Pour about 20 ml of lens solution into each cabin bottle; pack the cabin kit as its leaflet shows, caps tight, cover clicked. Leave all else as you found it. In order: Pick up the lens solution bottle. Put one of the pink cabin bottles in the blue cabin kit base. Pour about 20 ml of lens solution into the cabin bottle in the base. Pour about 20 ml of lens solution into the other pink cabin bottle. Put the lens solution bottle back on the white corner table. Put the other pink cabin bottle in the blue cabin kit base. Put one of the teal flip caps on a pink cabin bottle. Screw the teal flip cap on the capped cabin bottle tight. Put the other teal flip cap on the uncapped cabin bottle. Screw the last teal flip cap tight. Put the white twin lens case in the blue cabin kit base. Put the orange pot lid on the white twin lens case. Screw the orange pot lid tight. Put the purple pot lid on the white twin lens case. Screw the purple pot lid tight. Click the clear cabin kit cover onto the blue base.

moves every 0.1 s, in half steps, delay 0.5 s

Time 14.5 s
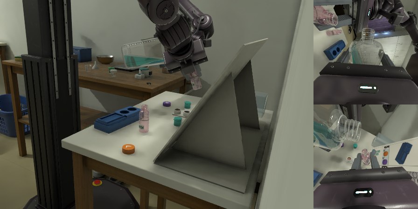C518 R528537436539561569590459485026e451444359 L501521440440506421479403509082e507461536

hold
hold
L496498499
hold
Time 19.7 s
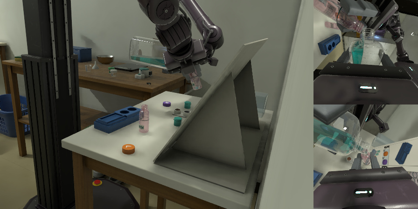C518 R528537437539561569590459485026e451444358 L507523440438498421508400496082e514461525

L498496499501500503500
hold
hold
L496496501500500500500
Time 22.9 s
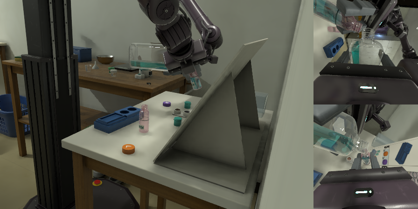C518 R528537437539561569590459485026e451444358 L506525440438501421494400503082e514460526

hold
hold
hold
hold
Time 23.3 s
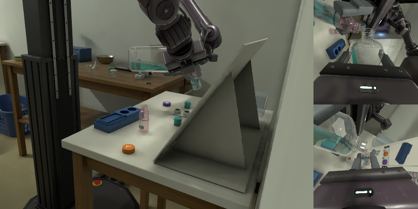C518 R528537437539561569590459485026e451444358 L506526440438502421490401505082e514460527

hold
hold
hold
hold
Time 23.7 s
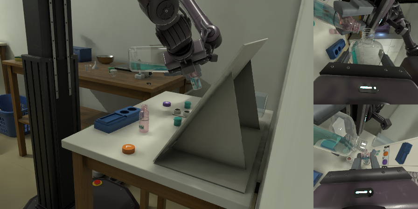C518 R528537437539561569590459485026e451444358 L506526440438502421490401505082e514460527

hold
hold
R513510492 L494494500
R526518479502504501500 L493490502
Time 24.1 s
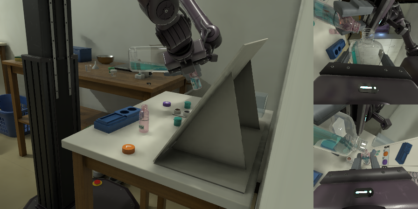C518 R528537437539561569590459485026e451444358 L506526440438502421490401505082e514460527

R507496462506514500500 L493490502
R477466445510526501500 L493490502500500500500
R448444444512532502500
R429436454514534503500
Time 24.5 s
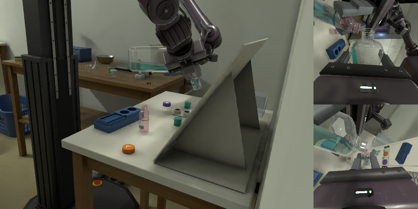C518 R529537436539561569590459485026e451444358 L506526440438502421490401505082e514460527

R424436463514534503500
R421440471513532505500
R415448477515532505500
R410456484514532507500
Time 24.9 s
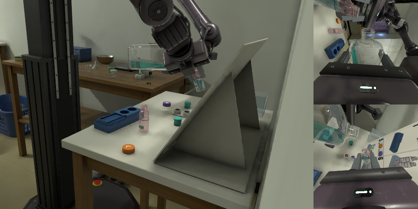C518 R526532426550557565587462467026e441443351 L505524441438502421490401505082e513460529

R405470494513534506500
R401486506513534506500
R405512522514532509500
R417536539513532511500
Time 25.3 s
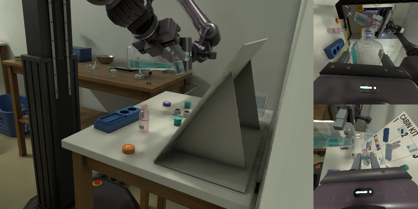C518 R511520419562554557578469446026e423438342 L505524440438502421490401505082e513460529

R434554551513532511500e495562534
R446566558511532510500e510578546
R458574561511532512500
R466576562511530512500
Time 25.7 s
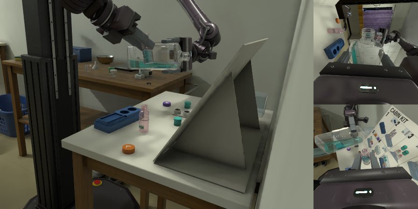C518 R488516419573553544561481423026e399435341 L505524440438502421490401505082e513460529

R471576564507520509500
R475572559504512506500
R482554545
R488532528
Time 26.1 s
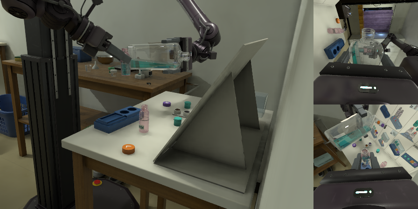C518 R476531431577556531540494409026e399452351 L505524440438502421490401505082e513460529

R494516513
R496506505
hold
R497500501
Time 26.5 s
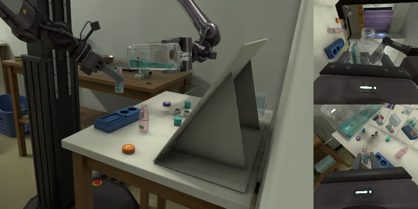C518 R471546444578558524530500405026e400465366 L505524441438502421490401505082e513460529

hold
hold
hold
hold
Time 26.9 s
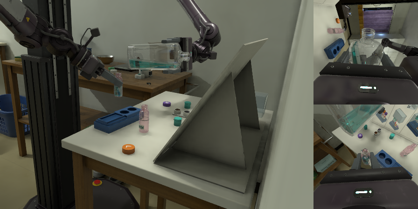C518 R470548445577558525530500405026e401467368 L505524440438502421490401505082e513460529

hold
R510500484
R526500469
R538496458502500501500
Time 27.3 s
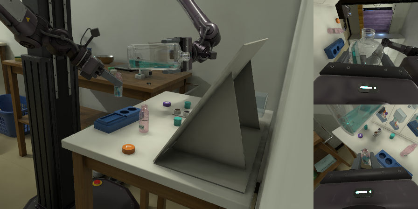C518 R470548446577558525530500405026e401467368 L505524440438502421490401505082e513460529

R544494452
R540504452
R533514461
R518518479
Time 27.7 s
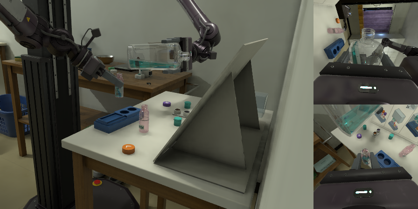C518 R473548442577558524530500405026e402466366 L505524441438502421490401505082e513460529

R505518493
R498512499
R498504499
hold
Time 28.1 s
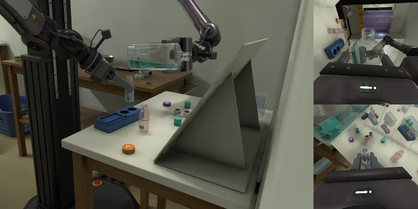C518 R481549433577558525530500405026e404463362 L505524440438502421490401505082e513460529

hold
hold
hold
R499498502
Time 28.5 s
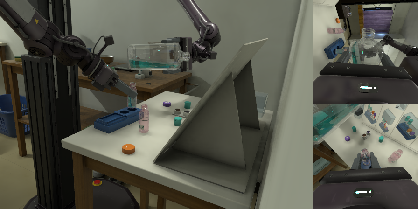C518 R483552431577558525530500405026e405463362 L505524440438502421490401505082e513460529

hold
hold
hold
R497502501
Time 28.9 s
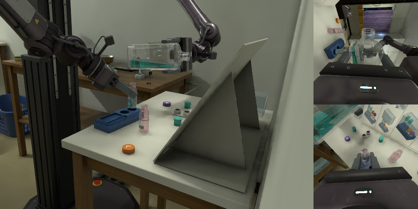C518 R483552431577558525530500405026e405463362 L505524440438502421490401505082e513460529

R497504501
R497508501
R497510501
R497510501
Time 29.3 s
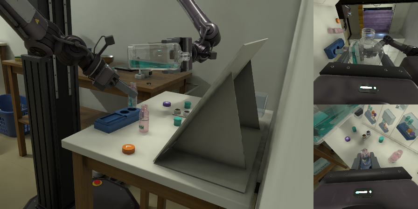C518 R483552431577558525530500405026e405463362 L505524440438502421490401505082e513460529

R498510499
hold
hold
hold
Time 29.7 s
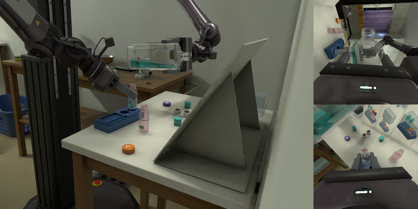C518 R483554431577558525530500405026e405464363 L505524440438502421490401505082e513460529

R497510501498498499500
R497520501
R497522501500500500500
R498518499500502500518
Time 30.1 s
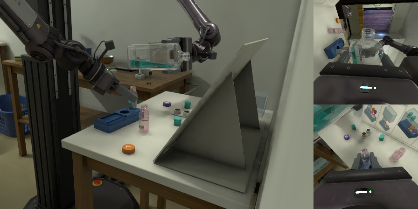C518 R483556431577558525530500405026e406465364 L505524440438502421490401505082e513460529

R498510499500500500500
hold
hold
hold
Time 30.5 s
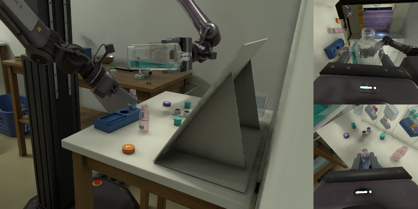C518 R483558432577558525531500405026e406466365 L505524440438502421490401505082e513460529

hold
R494496498
R481484493
R466472488
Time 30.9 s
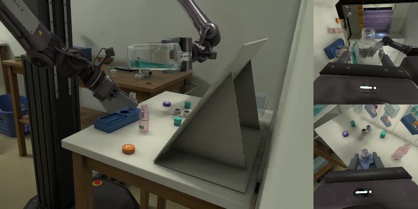C518 R483561432577559525531500405044e407467367 L505524440438502421490401505082e513460529

R450458480500504500500e473472467
R444450466500512500508
R468462434500522500500
R496478408501532498500
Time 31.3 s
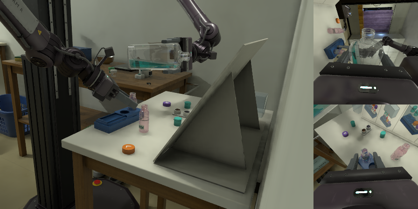C518 R482559431577559525531500405044e406466365 L505524440438502421490401505082e513460529

R517494408499536497500
R528504425499532497500
R531510458501518498500
R527516488501506498500
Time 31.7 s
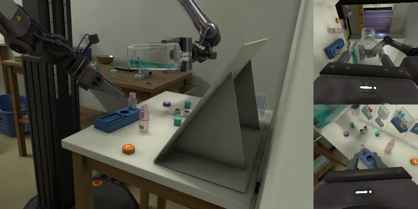C518 R472550422579559518522500402044e398459358 L505524440438502421490401505082e513460529

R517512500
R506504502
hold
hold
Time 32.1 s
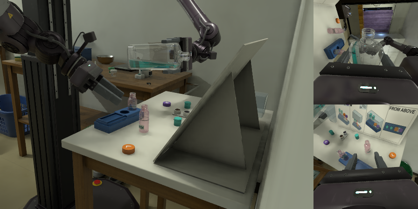C518 R478550406582558501501500400052e396458358 L505524440438502421490401505082e513460529

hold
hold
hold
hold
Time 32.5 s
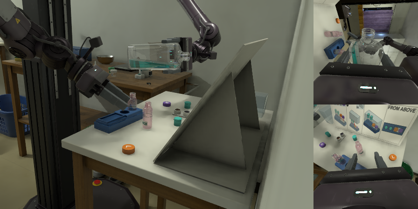C518 R480552406582557500500500400052e398460359 L505524440438502421490401505082e513460529

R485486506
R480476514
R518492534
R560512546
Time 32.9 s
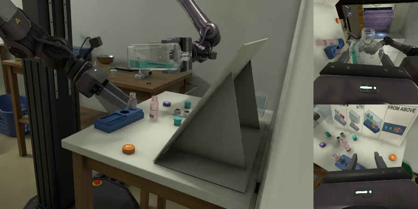C518 R480552406582557500500500400052e398460359 L505524440438502421490401505082e513460529

R562514541
R537508528e531520519
R516504514
R504500506
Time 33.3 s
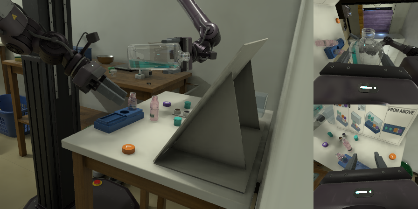C518 R478550408582558500500500400052e396459359 L505524440438502421490401505082e513460529

hold
hold
R499500502
hold
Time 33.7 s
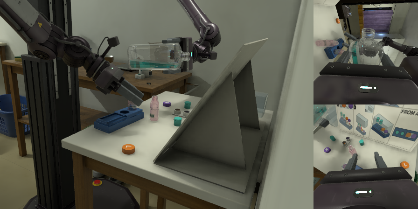C518 R490552416582557500500500400052e404465365 L505524440438502421490401505082e513460529

hold
hold
R501498498499484504500
R501496496497464508500
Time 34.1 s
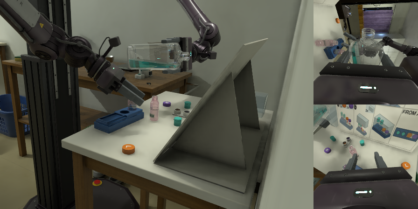C518 R490552416582557500500500400052e405466365 L505524440438502421490401505082e513460529

R503492492497444508500
R501490492499428508500
R499488491501422504500
R494486492504422501500
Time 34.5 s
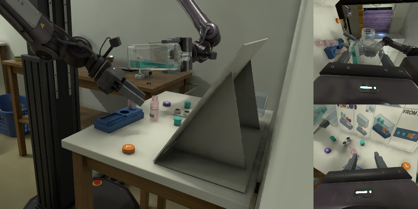C518 R491552417581558504505500400052e405464363 L505524441438502421490401505082e513460529

R496492501505424498500
R501500511508430494500
R506508519506456496500
R510514520503484499500
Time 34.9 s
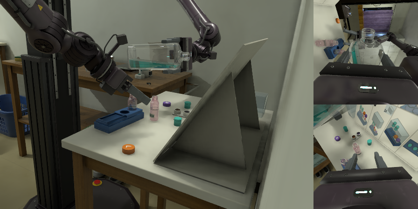C518 R492551415570562535546499411052e409455352 L505524440438502421490401505082e513460529

R505512517
R502504507501498498500 L496496501
R499500502
hold
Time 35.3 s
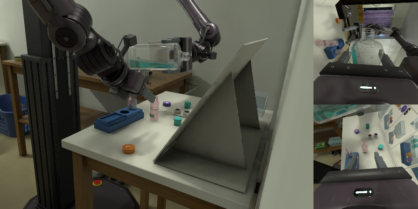C518 R492550416544558569584500446052e421446347 L505524440438502421490401505082e513460529

hold
hold
hold
R504508512500500500494
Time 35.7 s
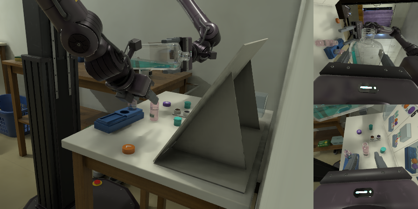C518 R493552419541557571586500450052e425448349 L505524440438502421490401505082e513460529

R510518525
R515520531
R517522531
R517524531
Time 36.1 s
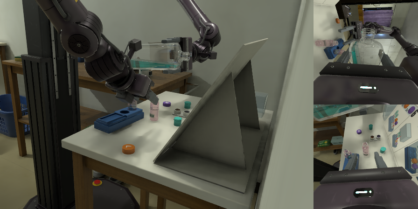C518 R493552419541557571586500450052e425449349 L505524440438502421490401505082e513460529

R515522531
R512518525
R510516520
R505508510
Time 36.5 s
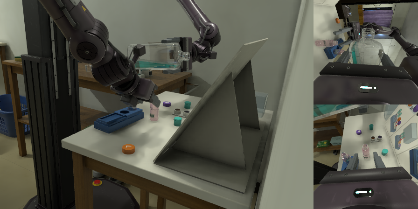C518 R497557425541557571587500450046e429453354 L505524440438502421490401505082e513460529

hold
R498498499
R498498499500500500460
R498498499500500500460
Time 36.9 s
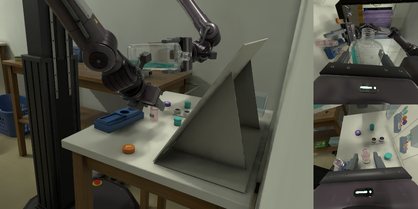C518 R500561430541557571587500450046e432457359 L505524440438502421490401505082e513460529

R497500501500500500460
R497500501500500500460
hold
hold
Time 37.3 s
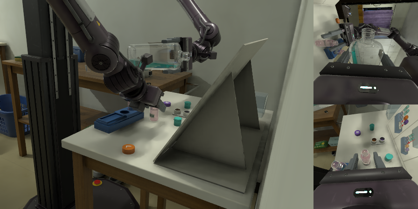C518 R500562431541557571586500450046e433458361 L505524440438502421490401505082e513460529

hold
hold
hold
hold
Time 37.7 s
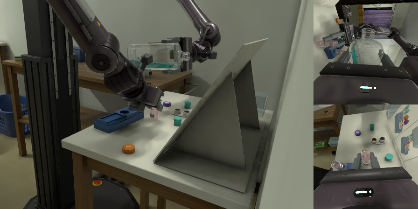C518 R500562431541557571586500450026e433458361 L505524440438502421490401505082e513460529

R498476499
R503454499498498499500
R524442498494492492500
R547442499491484482500
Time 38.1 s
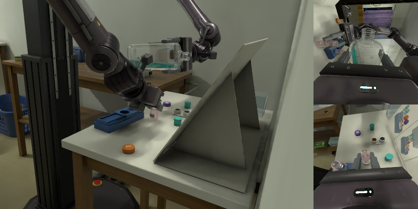C518 R500562431541557571586500450026e433458361 L505524440438502421490401505082e513460529

R574454500487478476500
R591466506484476473500
R593464511480476472500
R586458513479476474500
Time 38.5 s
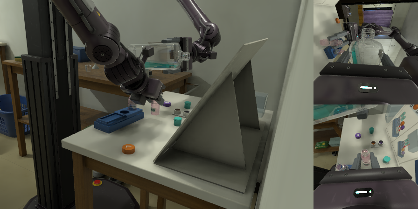C518 R503554431541558571588497452026e434453356 L505524440438502421490401505082e513460529

R564462518481478476500
R537470521485484482500
R505478517493492491500
R481480512
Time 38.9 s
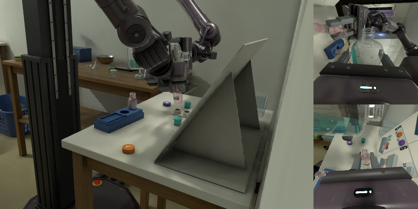C518 R519546431540558571592477467026e443449357 L505524440438502421490401505082e513460529

R478488507
R489492502
R496496501
hold
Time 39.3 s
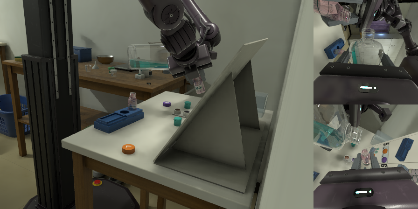C518 R532539436539561569590460485026e454444361 L505524441438502421490401505082e513460529

hold
hold
hold
hold
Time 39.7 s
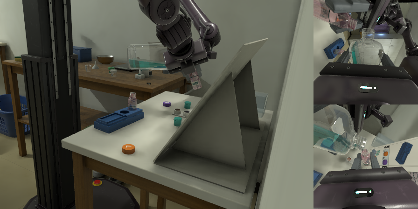C518 R529537437539561569590460485026e453442359 L505524440438502421490401505082e513460529

hold
R496498499
hold
hold
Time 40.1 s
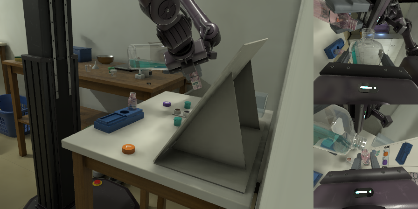C518 R529537437538561569590460485026e453442359 L505524440438502421490401505082e513460529

hold
hold
L496498499502498501500
L497498497503498503500
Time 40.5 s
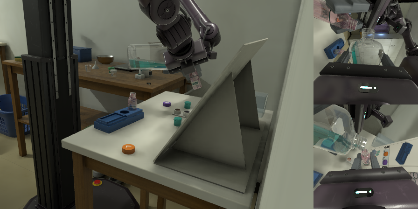C518 R528537437538561569590460485026e453442359 L505524440438502421490401505082e513460529

L499498497502500505500
L501496498504500508500
L501496498504500508500
L499496497503500510500
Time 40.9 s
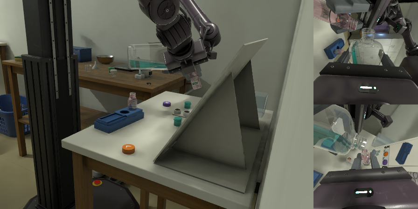C518 R528537437539561569590460485026e453442359 L505524440438502421490401505082e513460529

L499496496505500510500
L499494496506500508500
L499494497504500508500
L498496499504500508500
